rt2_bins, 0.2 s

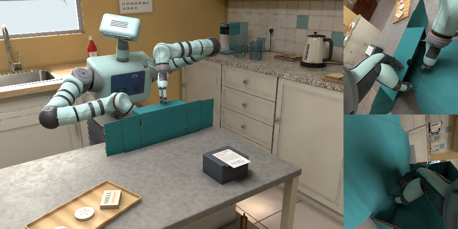R 427 -47 17, 47 3 -88, -9 100 -2, 30, tips 13 18 105, 18 60 105, 3 61 105. L 419 34 175, -23 10 -97, -89 39 25, 45, tips 12 -11 105, 18 -67 105, 3 -71 105. Base. Camera 1636 -644 605, -81 48 -34, 52 85 -3

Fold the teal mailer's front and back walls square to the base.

0 128 128 128 128 128 128 139 128 128 128 128 128 128 128 128 128 127 128 127 128 128 128 81 128 128 128 128 126 128 128 128 128 128 128 128
